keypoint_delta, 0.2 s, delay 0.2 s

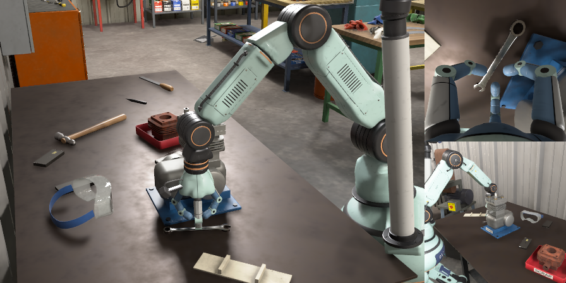R -40 687 1030, 0 100 1, -8 0 100, 32, tips 0 -24 133, 20 12 133, -21 12 132. Base. Camera 711, 0 41 91, 100 0 0

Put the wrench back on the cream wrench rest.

R501523502500500497496500506t500500500i499500500m500500500 B500500500
